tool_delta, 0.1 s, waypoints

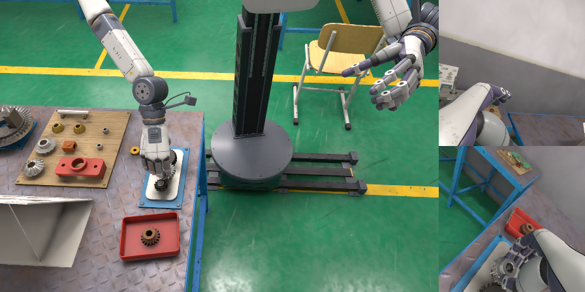R -152 711 495, 0 100 0, 9 0 -100, 24, tips 16 28 124, 22 67 126, 3 66 125, -12 60 121, -28 63 110. L 267 363 446, -87 44 -23, -6 36 93, 96, tips 15 12 123, 21 -106 124, 4 -106 125, -13 -107 122, -28 -104 102. Base. Camera 1547, 0 78 63, 100 0 0

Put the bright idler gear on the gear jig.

R501499507500500500486t502526490i499483495m501491497r500501500l500501500 L501500500 B500500500
